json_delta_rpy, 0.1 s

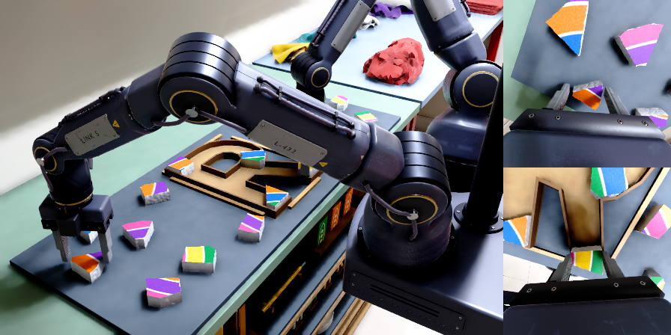R 364 -63 53, 0 0 -100, 44 -90 0, 56. L 553 426 41, 0 0 -100, -88 -48 0, 67. Base. Camera -104 866 675, 47 -71 -52, -83 -55 -1

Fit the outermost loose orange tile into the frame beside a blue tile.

{"right": {"position": {"x": -0.4, "y": 0.1, "z": -2.6}, "grip": 0.48}, "left": {"grip": 0.45}}
